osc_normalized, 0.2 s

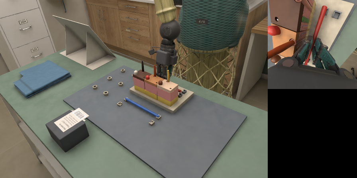R 589 -78 77, 22 -7 -97, -93 29 -23, 11. Base. Camera 1342 215 618, -70 -42 -58, -45 89 -10

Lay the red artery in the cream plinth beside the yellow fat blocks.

[-0.006, -0.006, -0.033, 0.000, 0.000, 0.000, 1.00, 0.000, 0.000, 0.000]
